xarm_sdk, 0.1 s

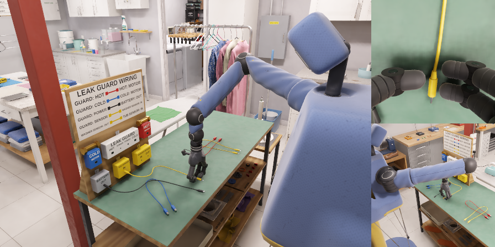R 622 -165 5, 0 0 -100, 7 -100 0, 17, tips 0 -21 158, 15 19 160, -15 19 160. Base. Camera -22 801 843, 54 -74 -40, -81 -58 -2
arm.set_servo_cartesian([621.6, -165.1, 5.0, -180.0, 0.2, 3.9])
arm.set_gripper_position(96)
arm.move_thumb(0.0, -20.8, 158.0)
arm.move_index(15.2, 19.3, 159.9)
arm.move_middle(-15.2, 18.8, 159.8)
base.move(0.0, 0.0, 0.0)

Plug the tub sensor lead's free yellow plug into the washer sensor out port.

arm.set_servo_cartesian([621.4, -164.3, 0.3, -179.9, 0.0, 3.9])
arm.set_gripper_position(112)
arm.move_thumb(0.0, -22.3, 158.7)
arm.move_index(15.2, 20.6, 160.5)
arm.move_middle(-15.2, 20.2, 160.4)
base.move(0.2, 0.0, 0.0)
